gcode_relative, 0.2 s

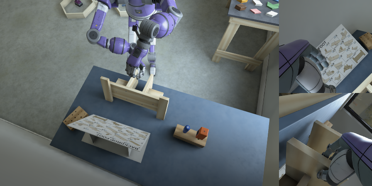R 581 41 105, 96 -27 3, 27 95 -13, 13, tips 17 32 124, 25 61 125, 4 59 125, -13 57 122. L 706 76 404, 10 -5 -99, -87 48 -11, 44, tips 15 -17 124, 21 -76 125, 4 -76 125, -12 -77 121. Base. Camera 1184 223 1194, -40 -12 -91, -12 99 -8

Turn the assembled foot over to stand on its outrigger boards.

T1 G91 G1 X0.4 Y-0.9 Z27.0 A0.5 B2.0 C-0.1 S0.0
T1 M100 (index) -0.4 -1.1 -0.1
T1 M100 (ring) -0.3 -1.8 -0.8
